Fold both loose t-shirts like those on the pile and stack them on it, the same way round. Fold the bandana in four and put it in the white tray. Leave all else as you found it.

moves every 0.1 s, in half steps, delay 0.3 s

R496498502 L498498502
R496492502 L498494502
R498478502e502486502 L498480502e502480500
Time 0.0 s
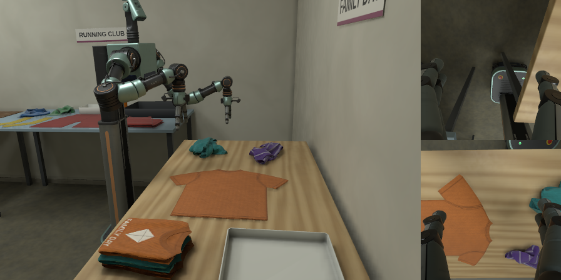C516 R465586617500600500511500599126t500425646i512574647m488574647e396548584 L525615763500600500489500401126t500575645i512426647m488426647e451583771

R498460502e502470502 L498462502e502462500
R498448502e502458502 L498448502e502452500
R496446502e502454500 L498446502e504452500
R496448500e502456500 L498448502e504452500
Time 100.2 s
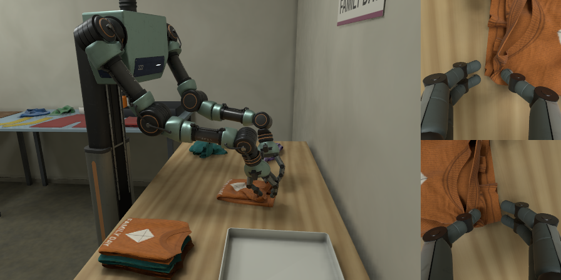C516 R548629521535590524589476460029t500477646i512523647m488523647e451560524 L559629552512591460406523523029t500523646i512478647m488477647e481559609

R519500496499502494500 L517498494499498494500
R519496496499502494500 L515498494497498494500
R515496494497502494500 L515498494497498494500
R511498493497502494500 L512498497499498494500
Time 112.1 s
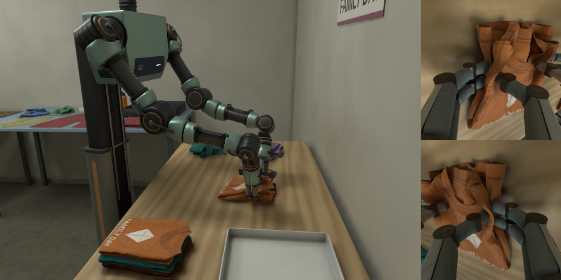C516 R538632526514589543471545416001t500491643i512508645m488509645e455557519 L547632553485589457471455416001t500509643i512491645m488491645e486557611

R498484500 L498486504
R496486500 L500486502
R496490500 L498490502
hold
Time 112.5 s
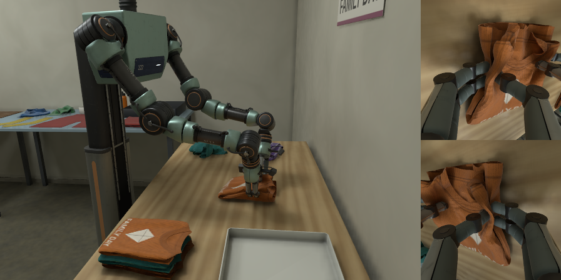C516 R538630526514589543471545416001t500491643i512508645m488509645e454557520 L547630554485589457471455416001t500509643i512491645m488491645e485557611

hold
hold
hold
hold
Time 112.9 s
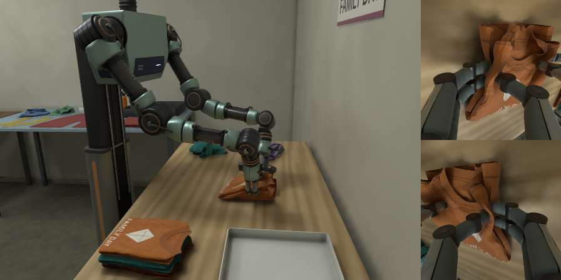C516 R538628526514589543471545416000t500491643i512508645m488509645e453558520 L547628554485589457471455416001t500509643i512491645m488491645e485558611

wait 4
R498496500 L498496502
R500488500 L500488502
R500480500 L500480502
R502476500 L502476500
R500476500 L502476500
R502474498 L502474500
R500474498 L500474500
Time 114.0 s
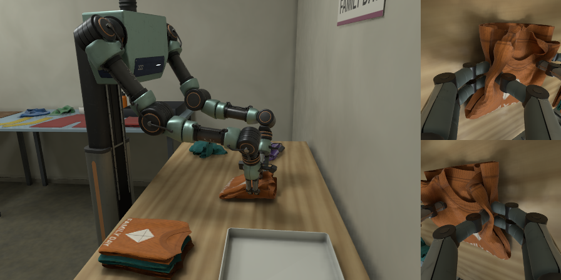C516 R538626526515589543471545416000t500491643i512508645m488509645e453558520 L547627554485589457471455416001t500509643i512491645m488491645e485558611

R502474498 L500476500
R500476500 L502476500
R502476498 L502474500
R500476498 L502474500
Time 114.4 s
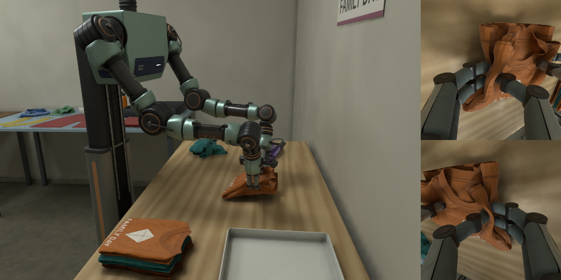C516 R539622525515589543471545416000t500491643i512508645m488509645e453558520 L548622554485589457471455416001t500509643i512491645m488491645e484558611

R500474498 L502476500
R500474500 L502476500
R502476500 L502474500
R502476498 L500476500
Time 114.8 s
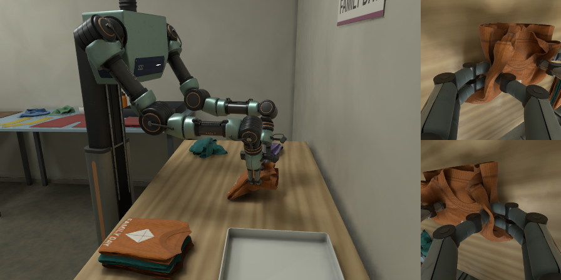C516 R539617525514589543471545416000t500491643i512508645m488509645e454558520 L549617554485589457471455416001t500509643i512491645m488491645e485558611

R500476498 L502476500
R500476498 L502476500
R502474498 L502474500
R502474500 L500476500
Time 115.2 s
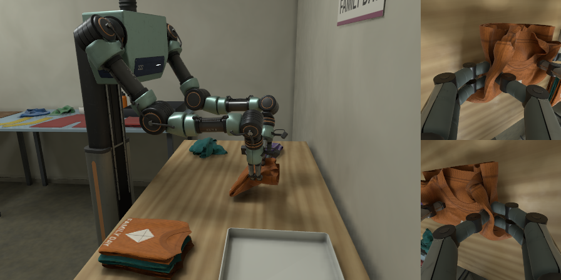C516 R540612525515589543471545416000t500491643i512508645m488509645e454557520 L550612554485589457471455416001t500509643i512491645m488491645e485557610

R500476500 L502476500
R500476500 L502476500
R500484500 L500484500
hold
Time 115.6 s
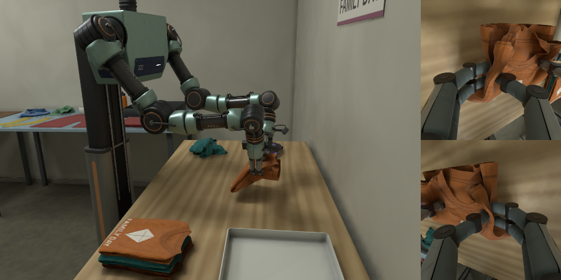C516 R541608524514589543471545416000t500491643i512508645m488509645e455557520 L550608554485589457471455416001t500509643i512491645m488491645e486557610

hold
hold
hold
hold
hold
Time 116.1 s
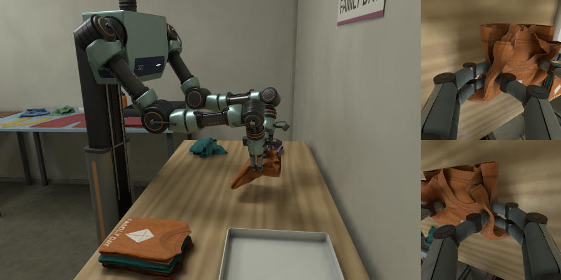C516 R541605524514589543471545416000t500491643i512508645m488509645e455556520 L551605553485589457471455416001t500509643i512491645m488491645e486556609

hold
R498494500 L498492502
R498480500e502482496 L498480502e504482500
R498464500e502464496 L498466502e504464500
R496454502e502452496 L498454500e504452500
R496460502e502456496 L496460502e504456500
R498472502e502468496 L498472502e504470500
R498488500
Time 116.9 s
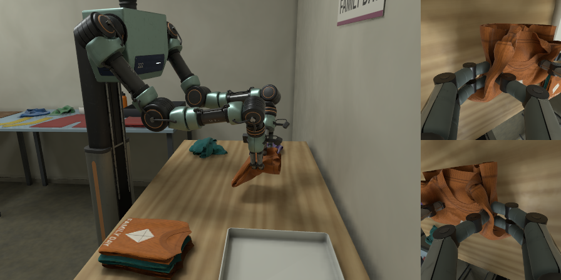C516 R541601524515589543471545416000t500491643i512508645m488509645e455553520 L551601553485589457471455416001t500509643i512491645m488491645e486553609

R498498500
hold
L498496500
hold
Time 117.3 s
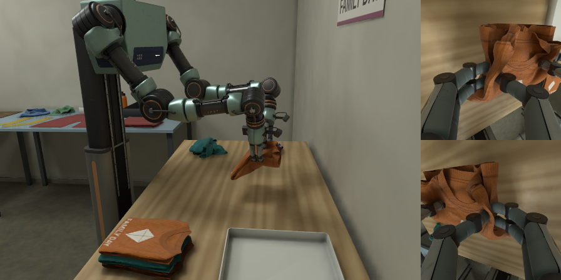C516 R541596524515589543471545416000t500491643i512508645m488509645e455547520 L551596554485589457471455416001t500509643i512491645m488491645e486547610

hold
B499499500
B497494501
B494487502
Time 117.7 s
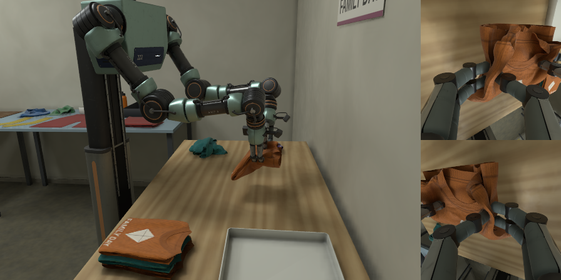C516 R541596524514589543471545416000t500491643i512508645m488509645e455547520 L551596553485589457471455416001t500509643i512491645m488491645e486547609

B490479503
B486472504
B483465505
B480459506
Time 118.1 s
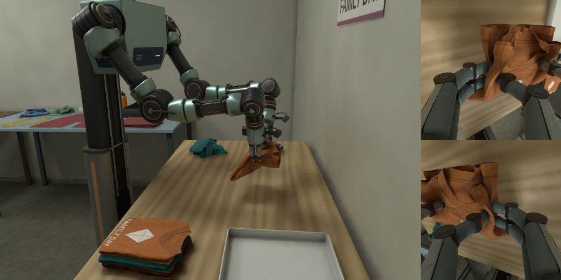C516 R540596524514589542471545415000t500491643i512508645m488509645e454547519 L550596553485589457471454416001t500509643i512491645m488491645e484547608

B477454507
B474448508
B473444509
B471440509
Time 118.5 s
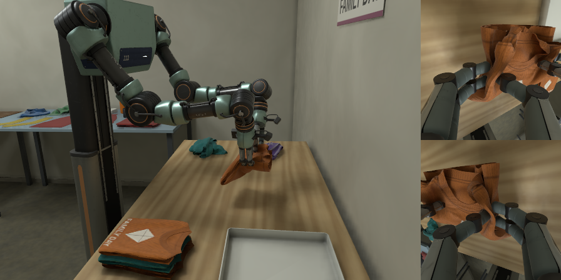C516 R529596514514589543472545415000t500491643i512508645m488509645e444548509 L539596543485589457472455415001t500509643i512491645m488491645e473547598

B469438510
B468435510
B468433510
B468433510
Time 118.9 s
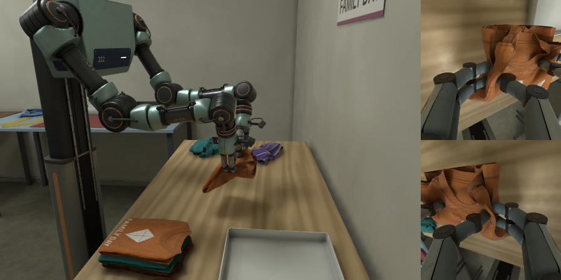C516 R516596501513589543474545414000t500491643i512508645m488509645e428547491 L524596531486589457474454415001t500509643i512491645m488491645e455547582

B467433510
B468435510
B468435510
B470438510
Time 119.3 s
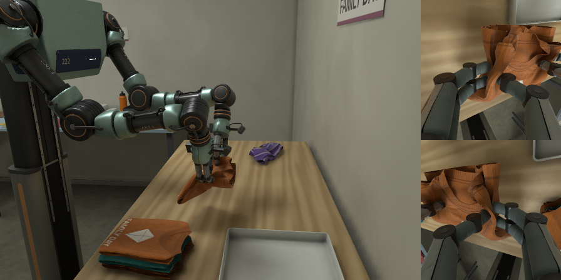C516 R494596480511589543477545414000t500491643i512508645m488509645e409547470 L502596510488589456477455414001t500509643i512491645m488491645e433547561

B472442509
B474448508
B476453507
B478457507
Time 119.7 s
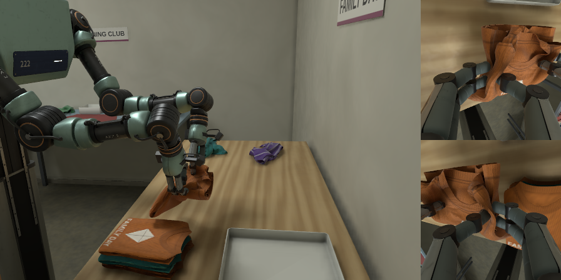C516 R476596461510589544479545413000t500491643i512508645m488509645e391547449 L483596491489589456479455413001t500509643i512491645m488491645e413547541

Ri500485493 B482464506
B485470504
B489477503
B492484502
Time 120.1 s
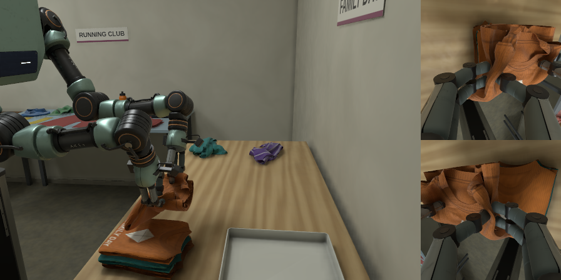C516 R462596446509589544481545413000t500491643i512508645m488509645e378547432 L469596476490589456481455413001t500509643i512491645m488491645e398547525

B496492502
Lt500480489
hold
hold
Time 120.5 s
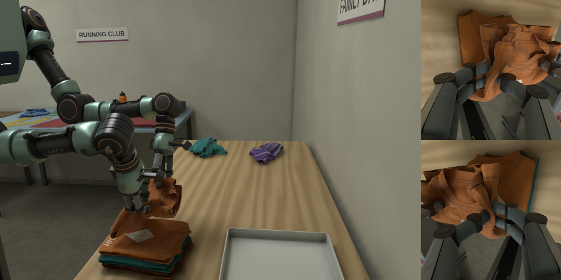C516 R456596438509589544482545413000t500492643i512508645m488508645e372547424 L462596468491589456482455413001t500509643i512491645m488491645e390547516

Li500515493
hold
hold
hold
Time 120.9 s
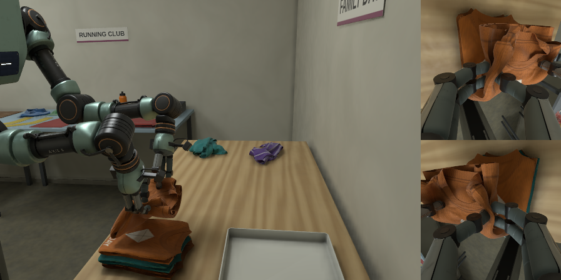C516 R456596439509589544482545412000t500492643i512508645m488508645e371547423 L462596469491589456482455413001t500509643i512491645m488491645e390547516

L498498502
hold
hold
hold
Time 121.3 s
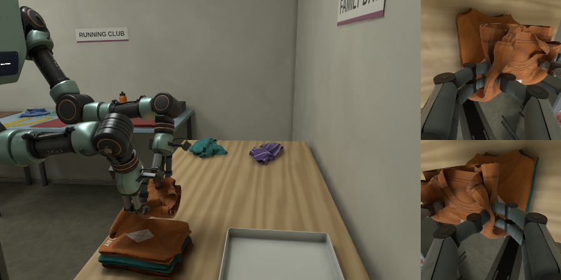C516 R455596438509589544482545413000t500492643i512508645m488508645e371547423 L461596469491589456482455413001t500509643i512491645m488491645e390547516

hold
R490502499 L490502499
R484506498 L486506499
R482510498 L484508498
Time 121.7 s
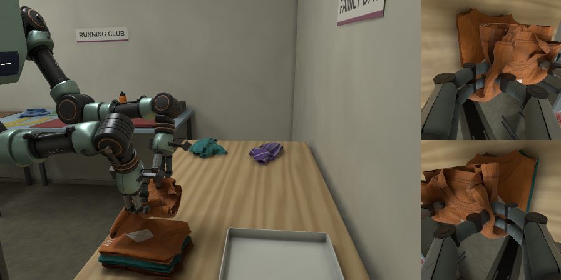C516 R456596438509589544482545412000t500492643i512508645m488508645e371547423 L461596469491589456482455413001t500509643i512491645m488491645e390547516

R484510496 L486508499
R486510497500502500500 L488510497500502500500
R490510497 L492510497
R492512497 L494510497
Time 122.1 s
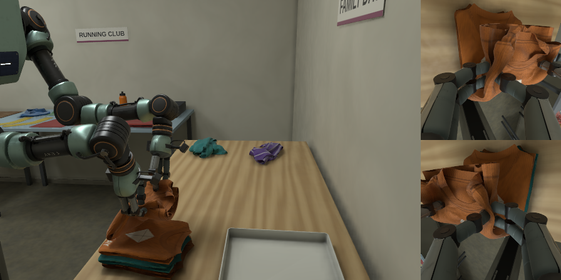C516 R453598438509589544482545412000t500492643i512508645m488508645e369549424 L459598468491589456482455413001t500509643i512491645m488491645e388548515

R492512497 L494510499
R494510497 L494512499
R496510498 L496512500
R500512498 L498512498
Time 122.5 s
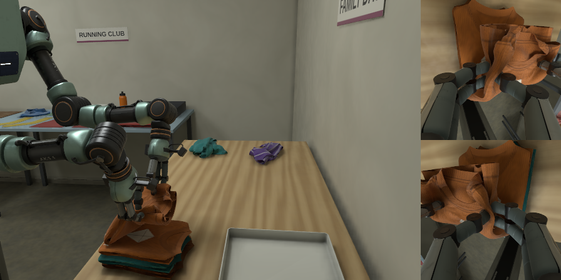C516 R452600437509589544481545413000t500492643i512508645m488508645e367550423 L458600468490589456481455413001t500509643i512491645m488491645e387549515

R502512498 L504512498
R506512499 L508512499
R510512499 L510512499
R514514498 L512514499
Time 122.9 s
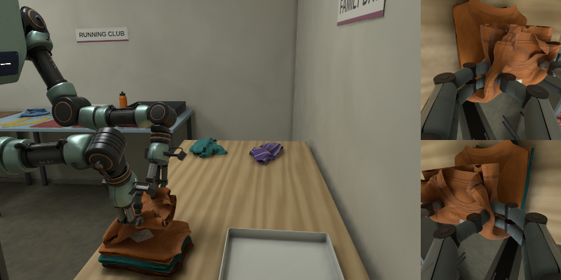C516 R451603437509589544482545413000t500492643i512508645m488508645e367550423 L458603467490589456481455413001t500509643i512491645m488491645e387549515

R514514498 L514514500
R512514497 L514512498
R512512497 L512512497
R510512497 L510514497
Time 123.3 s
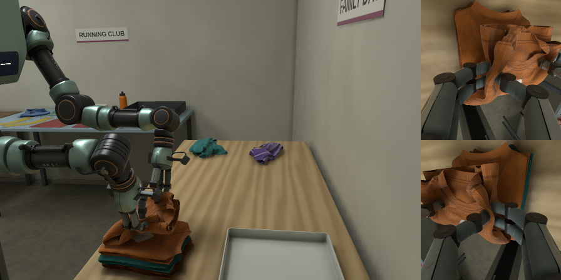C516 R454606436509589544481545413000t500492643i512508645m488508645e369549421 L461606467490589456481455413001t500509643i512491645m488491645e389547515

R508512497 L510514499
R508512497 L508512499
R508514499 L508512499
R508514499 L506512499
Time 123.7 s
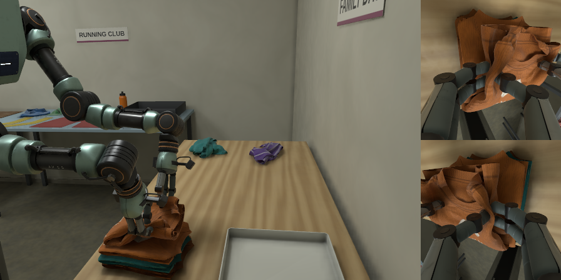C516 R457610436509589544481545413000t500492643i512508645m488508645e373546420 L464610466490589456482455413001t500509643i512491645m488491645e394545515

R506512499 L506512499
R506512497 L506512499
R506512499 L506512499
R504512498 L506512501
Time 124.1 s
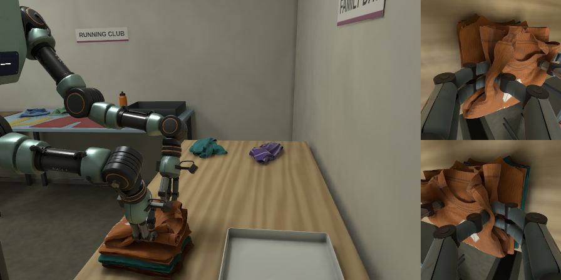C516 R459613435509589544482545413000t500492643i512508645m488508645e376544419 L466613466490589456481455413001t500509643i512491645m488491645e397542515

R504512498 L504512500
R502512498 L502512500
R502510500 L502512498
R502510500i500485493 L502510500
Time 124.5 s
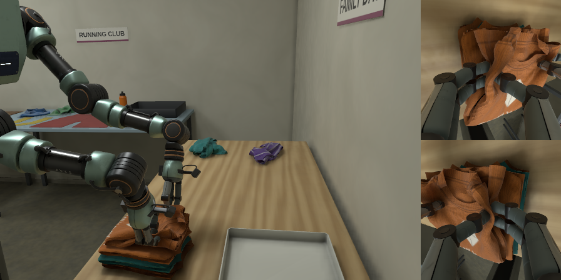C516 R461616435509589544482545413000t500492643i512508645m488508645e379541418 L468616465490589456481455413001t500509643i512491645m488491645e401539515

R502512500 L502510500
R502510500 L500510500
R500510500 L498508502
L496504502e528462497
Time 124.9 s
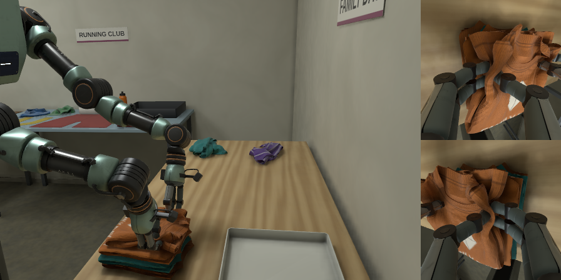C516 R462619434509589544482545413000t500492643i512508645m488508645e382538417 L469619465490589456482455413001t500509643i512491645m488491645e405535515

hold
hold
hold
hold
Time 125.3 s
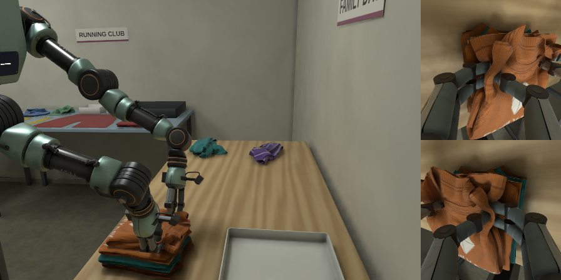C516 R463621434509589544482545413000t500492643i512507645m488507644e386534416 L470621465490589456481455413001t500509643i512491645m488491645e410528514

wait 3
R494498499496500500500 L494496503502500498500e486520500
R494498497494500501500t500515492i500488495m500489495 L495496506506500499500t500484492i500512495m500513494e474532501
R492498497494500501500t500504498i500498499m500499499 L493496507506500499500t500495498i500503499m500504498e478528500
R492496495494500501500t500494502i500507502m500507502 L495496508506500499500t500506501i500494501m500495500e488514499
R493496493494500501500t500488502i500512501m500512502 L497496508506498499500t500511502i500490502m500490501e494504499
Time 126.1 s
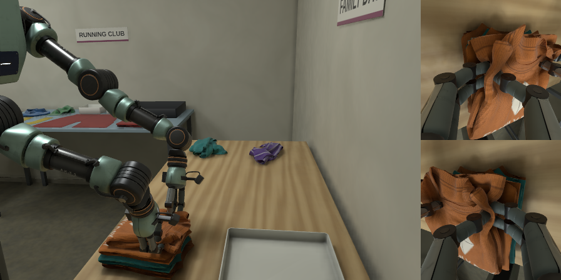C516 R463621434509590543482544412000t500492643i512507645m488507644e385535416 L470621465491590457481456412001t500509643i512491645m488491645e410528514

Rt500490502i500509501m500510502 L497496508506500499500m500492501e496500500
R496496496496500500500t500486502i500510501m500510501 L497494508504500498500t500512501i500491501m500491501e498500500
R494494495496500500500i500505500m500505500 L495494508t500509501m500495501
R494494495496500502500t500491500i500505500m500507500 L495494508502500498500t500506500i500492500m500495500
